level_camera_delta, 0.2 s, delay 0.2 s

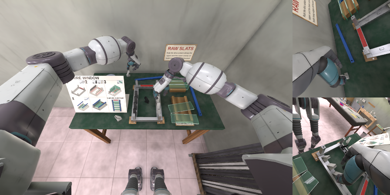R 108 588 435, 11 99 5, -90 12 -41, 25, tips 21 26 153, 22 90 155, 8 54 93. L -139 579 742, -50 85 13, -81 -42 -41, 19, tips 21 -30 153, 22 -85 155, 9 -54 93. Base. Head 0 54. Camera 728, 0 81 58, 100 0 0

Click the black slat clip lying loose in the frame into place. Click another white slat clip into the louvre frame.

R448512515497466506501t500501500i500500500m500500499 L479545545500533501499t500500500i500500500m500501499 B500500500
